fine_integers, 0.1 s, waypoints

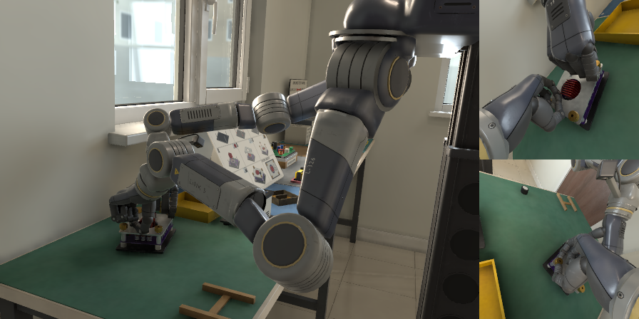R 512 105 43, 0 0 -100, -65 76 0, 2, tips 17 34 106, 19 59 108, 7 44 71, -10 40 63, -21 39 57. L 522 215 38, 11 -3 -99, -94 33 -11, 0, tips 18 -41 104, 21 -51 106, 7 -45 63, -10 -43 56, -22 -42 51. Base. Camera 6 882 386, 38 -90 -21, -92 -40 5
51156,10500,4253,10903,-29451,17,190,1714,3449,10595,1899,5919,10824,650,4358,7081,-994,4047,6283,-2102,3896,5741,52216,21507,3771,-17790,25024,-1347,0,1763,-4063,10358,2104,-5053,10560,661,-4526,6272,-1013,-4272,5602,-2202,-4207,5069,0,0,0

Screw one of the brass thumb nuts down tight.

51245,10523,4184,10894,-29436,16,0,1997,3769,10404,1912,5580,10628,648,4358,7092,-999,4043,6293,-2057,3902,5745,52057,21516,2542,-17813,25127,-1134,0,1818,-4543,10265,2063,-4506,10396,660,-4478,6343,-1009,-4164,5699,-2166,-4208,5055,-22,9,1
